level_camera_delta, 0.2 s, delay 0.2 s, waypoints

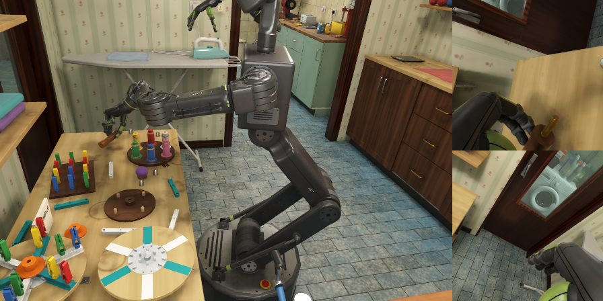R -94 230 1550, 0 100 0, -100 0 6, 96, tips 15 -12 123, 21 106 124, 4 106 125, -13 107 122, -28 104 102. L -428 599 1174, -17 89 -42, 92 0 -38, 19, tips 15 -29 124, 24 -64 125, 6 -62 124, -10 -43 56, -22 -41 51. Base. Camera 1437, 3 49 87, 100 -5 0

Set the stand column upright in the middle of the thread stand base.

R500500499500500500500 L499492498531500486485t503476491i498514495m500509496r500499500l501501501 B500500500
